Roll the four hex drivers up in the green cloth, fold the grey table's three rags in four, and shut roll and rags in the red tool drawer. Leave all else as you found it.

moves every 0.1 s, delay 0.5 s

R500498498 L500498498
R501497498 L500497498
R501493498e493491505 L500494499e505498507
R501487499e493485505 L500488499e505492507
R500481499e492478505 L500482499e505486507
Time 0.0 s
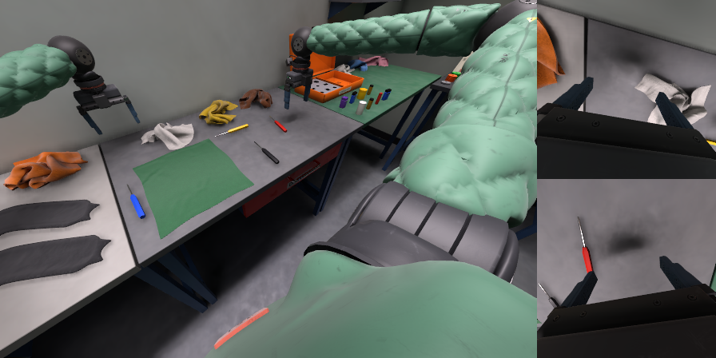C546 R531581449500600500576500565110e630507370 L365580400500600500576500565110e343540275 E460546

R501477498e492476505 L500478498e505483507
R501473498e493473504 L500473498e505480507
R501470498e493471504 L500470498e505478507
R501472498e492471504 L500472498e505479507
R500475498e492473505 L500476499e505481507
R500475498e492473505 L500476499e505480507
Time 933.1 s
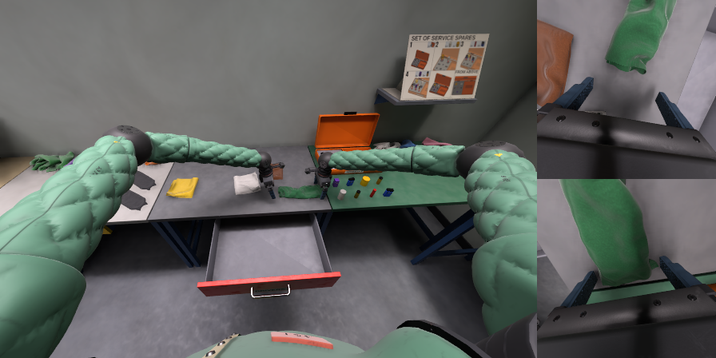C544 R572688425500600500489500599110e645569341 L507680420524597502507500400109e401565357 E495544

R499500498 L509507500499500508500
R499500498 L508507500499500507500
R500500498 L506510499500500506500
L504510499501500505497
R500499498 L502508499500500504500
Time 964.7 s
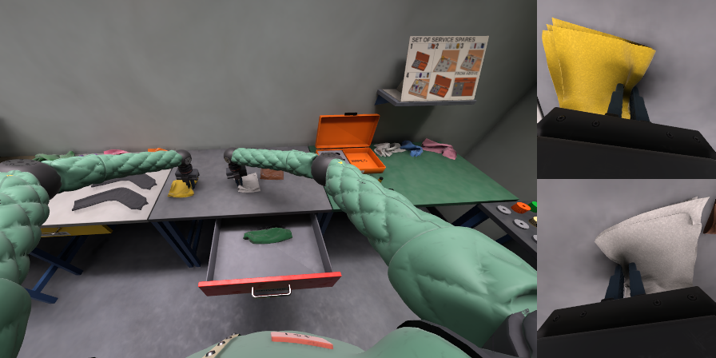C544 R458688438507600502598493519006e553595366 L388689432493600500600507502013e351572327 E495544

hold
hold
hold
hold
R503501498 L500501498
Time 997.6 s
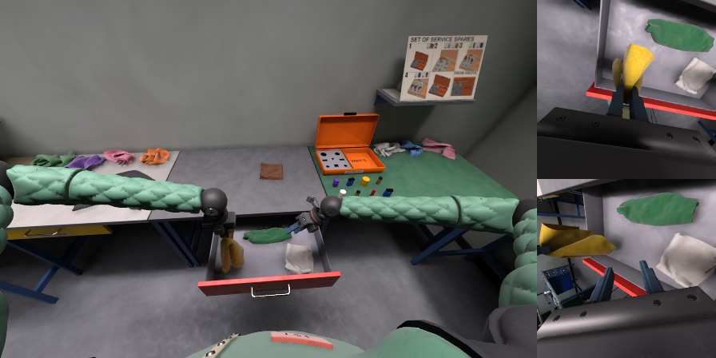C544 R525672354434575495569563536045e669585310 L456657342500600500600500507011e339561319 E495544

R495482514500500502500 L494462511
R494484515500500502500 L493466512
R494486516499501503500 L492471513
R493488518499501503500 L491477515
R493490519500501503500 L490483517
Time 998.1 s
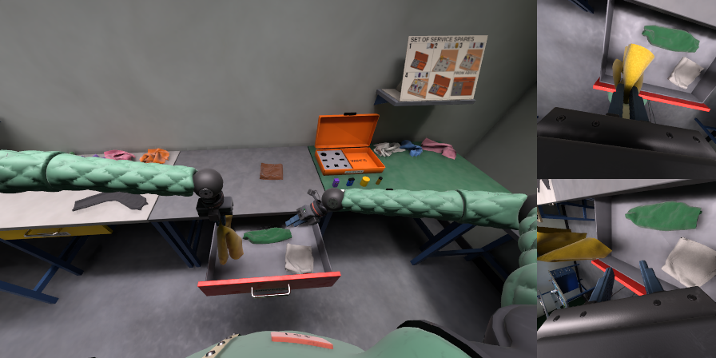C544 R524664358431572495567566534045e670582311 L455639345500600500600500507011e336551317 E495544

R492490520500500503500 L489487521
R491491522499501503500 L487489524
R490492523499501503500 L485490528e499494499
R489492525499501503500e485506517 L484491530e502494500
R489493526499500503500e483507518 L483491533e503496501
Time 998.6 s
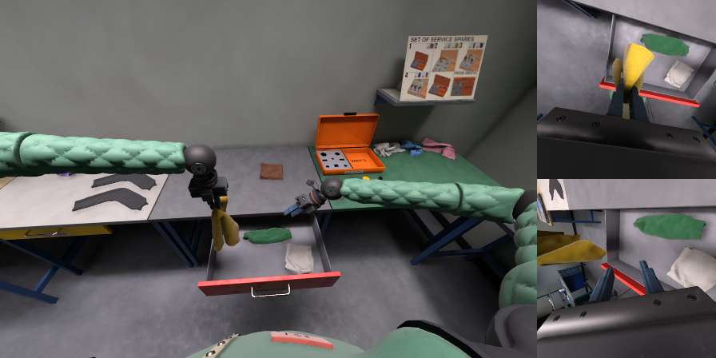C544 R521657367428569495564569533045e667582314 L452625353500600500600500507011e334544315 E495544

R489493527499501503500e483508518 L482493533e501499504
R489496526499501503500e482511516 L482495532e504501503
R489495526500501503500e482511516 L482496531e504501505
R489496525500501503500e481511516 L482497531
R490498524499501503500 L483499530
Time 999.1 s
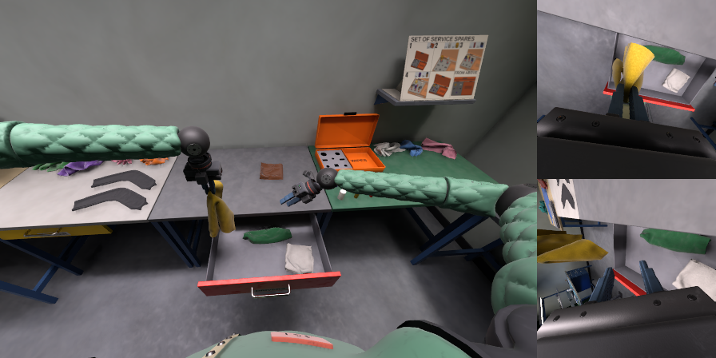C544 R516653379424565494560573531045e662584320 L445619367500600500600500507011e333540313 E495544

R490498524499501502500 L484498529
R491499524499501502500 L483499529
R490498524499501503500 L482499528
R490498524499501503500 L482500528e507503509
R490498524499502502500 L482500528e509502511
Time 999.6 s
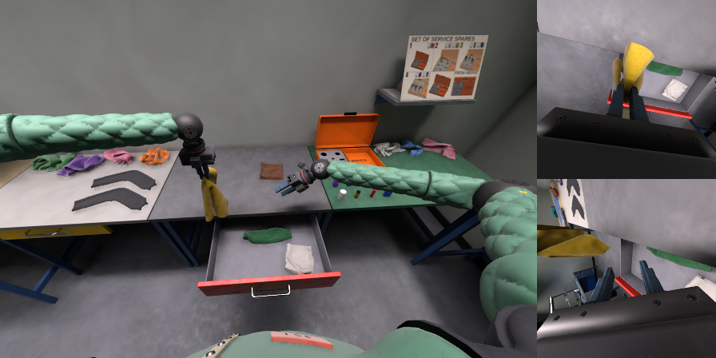C544 R511652393421561494557577529045e655588326 L436618383500600500600500507011e333540313 E495544

R491498524499502502500 L482500528e510503512
R492500519499501502500 L485500523e510504512
R494499515 L488499519
R496497510500501501500 L492499512
R498499506 L495500506
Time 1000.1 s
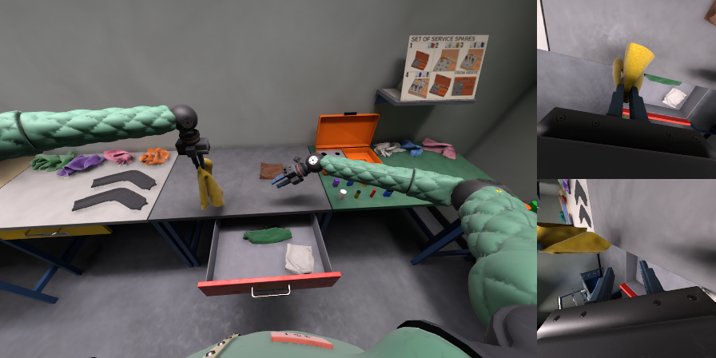C544 R506652406418557494554580527045e647593332 L427619399500600500600500507011e335541315 E495544

hold
hold
hold
hold
hold
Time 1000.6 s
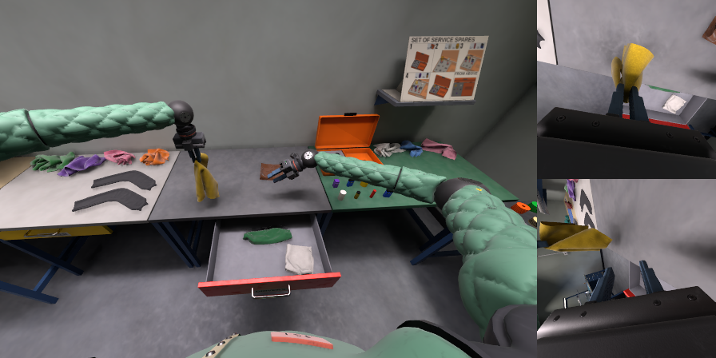C544 R503653414416555494552582524045e642596335 L421620409500600500600500507011e337542316 E495544

R501498500 L501499499
hold
L501498499
hold
hold
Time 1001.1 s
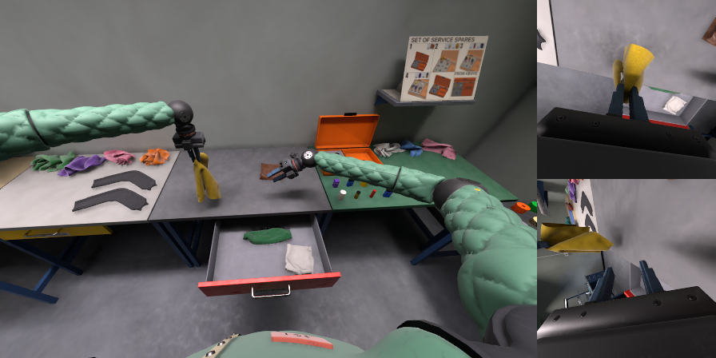C544 R503653415416555495552582524045e642596335 L420620409500600500600500507011e337542316 E495544

hold
hold
hold
hold
hold
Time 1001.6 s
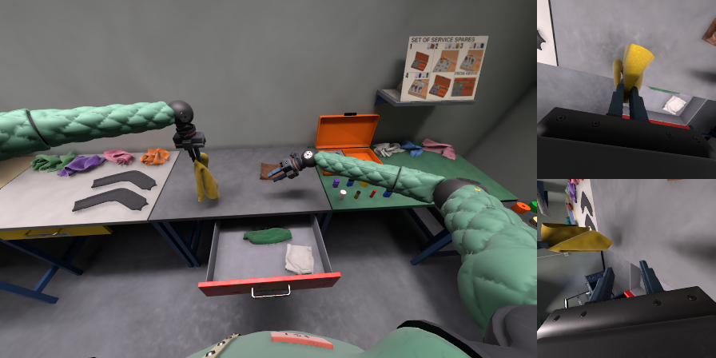C544 R503653415416555495552582524045e642596335 L421620409500600500600500507011e337542316 E495544

hold
hold
hold
hold
hold
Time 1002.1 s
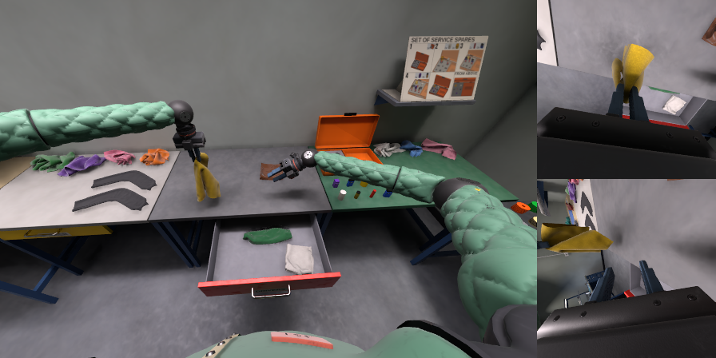C544 R503653415416555495552582524045e642596335 L421620410500600500600500507011e337542316 E495544

hold
hold
hold
R501499500501499499500
R501499502502498498500
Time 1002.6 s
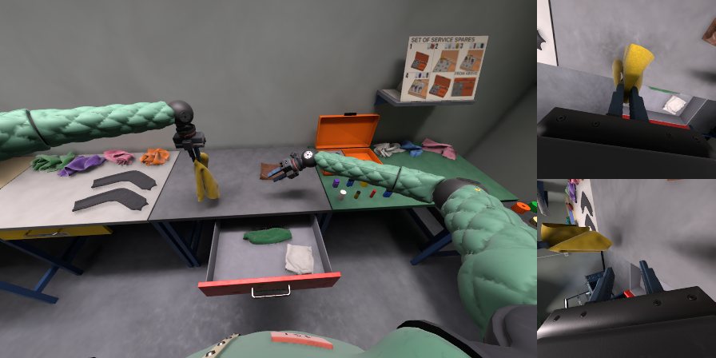C544 R503653415416555495552582524045e642596335 L421620410500600500600500507011e337542316 E495544

R500500505504496496500
R500501508506494494500
R500501511508492493500
R501502512509491491500
R501502512509491491500e480490521
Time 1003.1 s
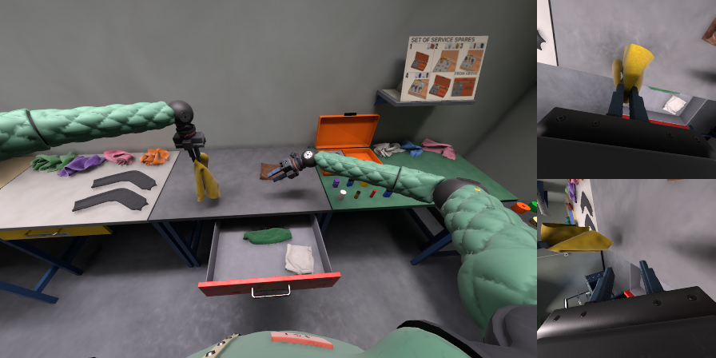C544 R503653415417555494552581525045e642595336 L421620410500600500600500507011e337542316 E495544

R501503512509491491500
R501503513509490491500
R502503513509491490500
R501504512509491490500
R501504513510491491500
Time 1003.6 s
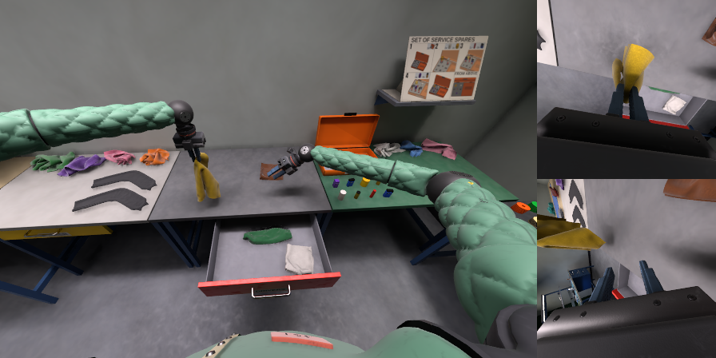C544 R503654421425565492557571541045e637591342 L421620409500600500600500507011e337542316 E495544

R501505512509491491500
R501504513509491490500
R502505513509491490500
R501505513509490491500
R502505512508490491500
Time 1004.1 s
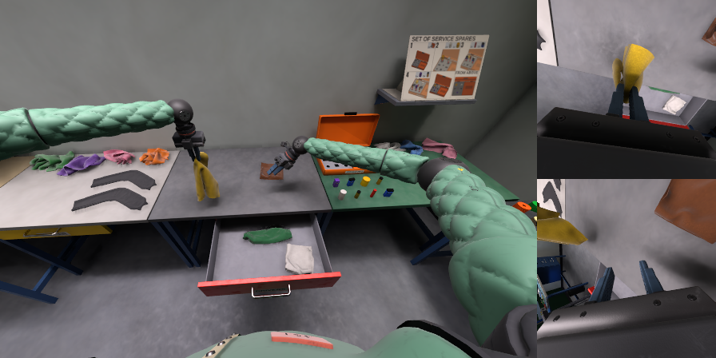C544 R504656428438578492559553561045e630585349 L421619409500600500600500507011e337541316 E495544

R502505512506489490500
R502507511505488490500e470495516
R502508511505488490500e470495515
R502508512505489490500
R502508512505489490500
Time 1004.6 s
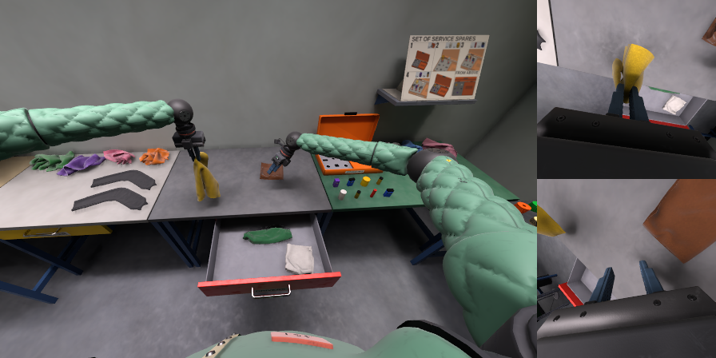C544 R504659435452588495554533578045e622581354 L421619409500600500600500507011e337541316 E495544

R502510511504488491500
R503512511504488490500
R502512511505488490500
R502512512505488490500
R503512512505488491500
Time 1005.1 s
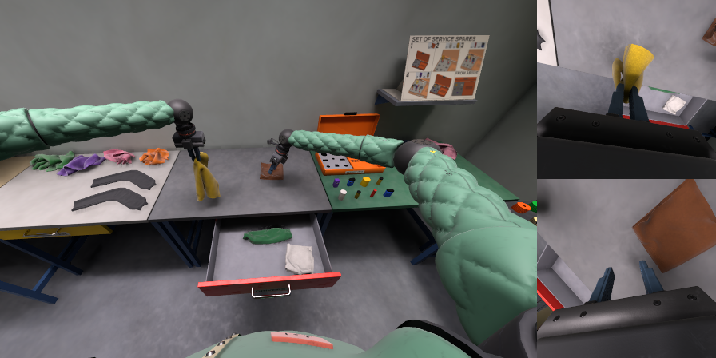C544 R505664441469595495541517590045e611577360 L421619409500600500600500507011e337541316 E495544

R502512511505489491500
R502512510504489491500e466503509
R501510509504491492500
R502506507503493494500
R502504503502496496500
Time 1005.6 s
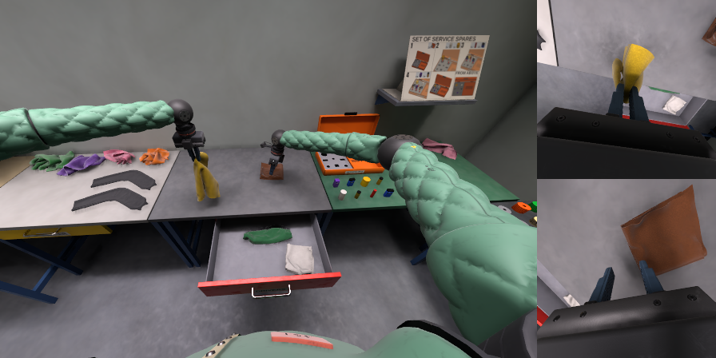C544 R506671448486599498522505597045e600577364 L421619409500600500600500507011e337541316 E495544

hold
hold
hold
hold
R500501499
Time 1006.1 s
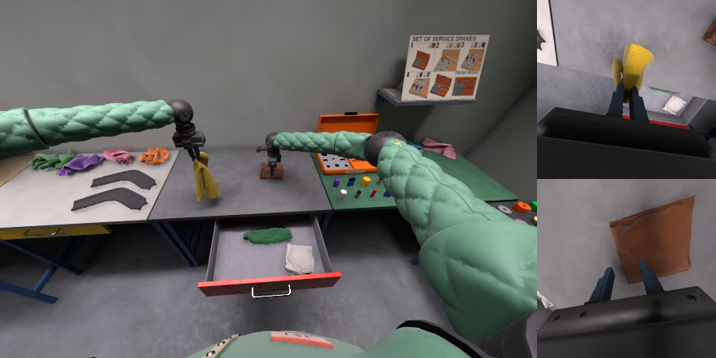C544 R506676453500600503506497600045e592576367 L421619409500600500600500507011e337541316 E495544

R500505499
R500510499500499500500
R499513500500499500503
R499515499
R500515499
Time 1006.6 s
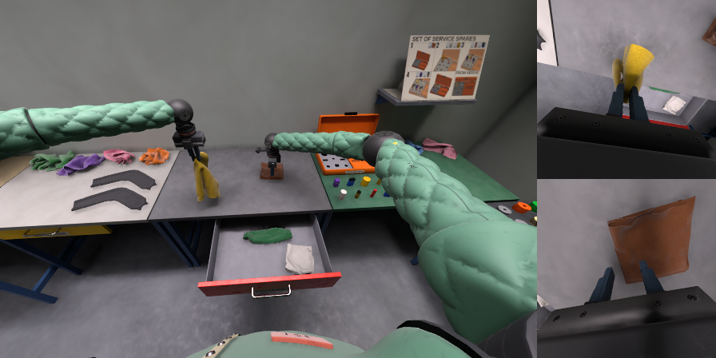C544 R506677453500600503506497600045e592576367 L421619409500600500600500507011e337541316 E495544

R501513499
R501510499
R501508499
R501507499
R500505499e484508500
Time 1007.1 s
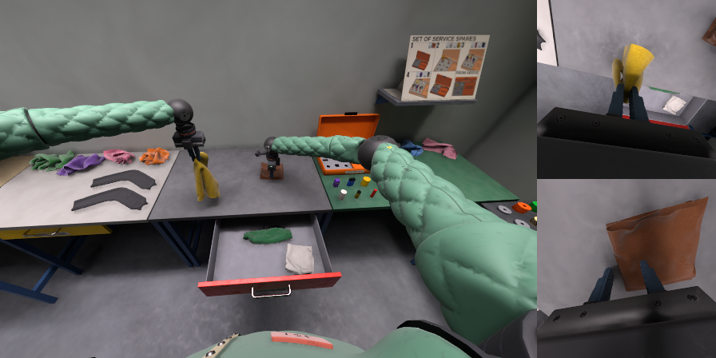C544 R506684453500600503505497600048e589581366 L421619409500600500600500507011e337541316 E495544

R501503499e484507501
R501504499
hold
hold
hold
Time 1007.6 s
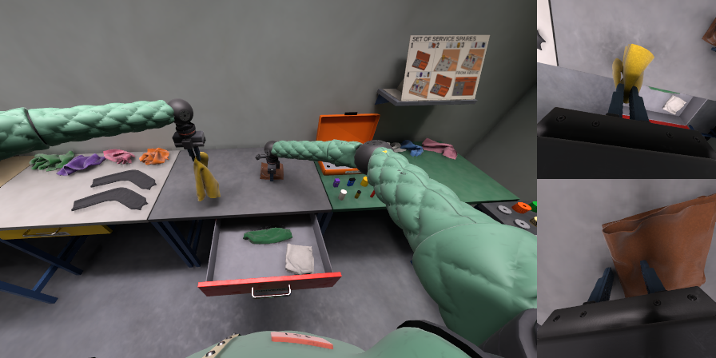C544 R506689453500600503505497600048e587583366 L421619409500600500600500507011e337541316 E495544

hold
R501504499499499500497
R501504500499499500493
hold
R501504499499500500494
R501504500
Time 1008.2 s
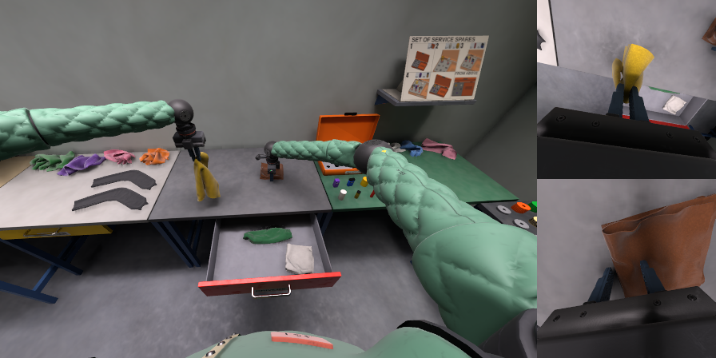C544 R506689454500600504505496600048e587583367 L421619410500600500600500507011e337542317 E495544

R501504499499500500497
R501504500
R502504499499500500495
R502504500
R502504499499500500496
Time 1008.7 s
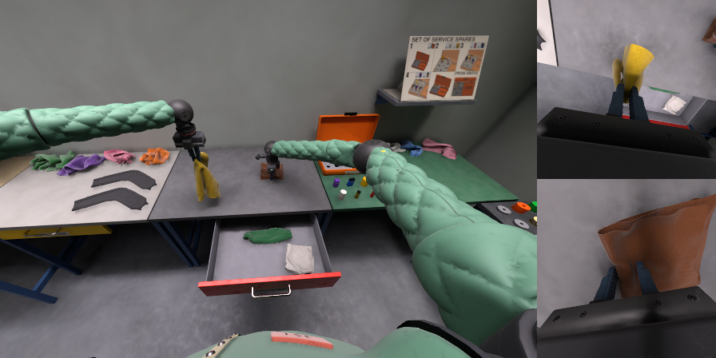C544 R506689455500600504505496600034e586583367 L421619410500600500600500507011e337542317 E495544

R501504500
R501504499499500500495
R502504500
R502504499499500500496
R502504500
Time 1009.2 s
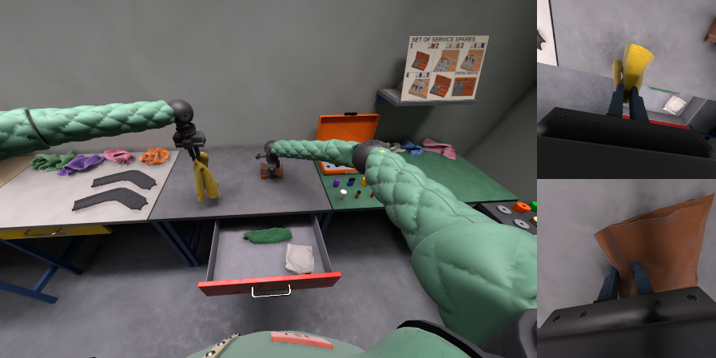C544 R506689456500600504505496600024e585584367 L421619410500600500600500507011e337542316 E495544

R502504500500500500494
hold
R502504499500500500497
R502505500
R502505501499500500495
